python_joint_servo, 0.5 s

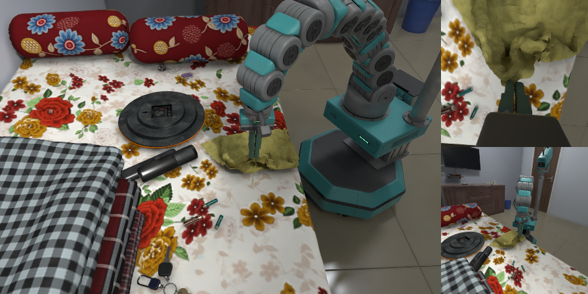R joints 10 13 -14 10 22 32 129, 649 128 118, -1 0 -100, -88 47 0, 2. Torso joints 211. Camera 1035 641 771, -34 -62 -70, -87 49 -1
arm.servo_j([0.178, 0.226, -0.248, 0.182, 0.381, 0.556, 2.244])
arm.gripper.move(0.002)
torso.move(0.211)

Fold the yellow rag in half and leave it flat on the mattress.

arm.servo_j([0.165, 0.301, -0.259, 0.098, 0.322, 0.589, 2.378])
arm.gripper.move(0.000)
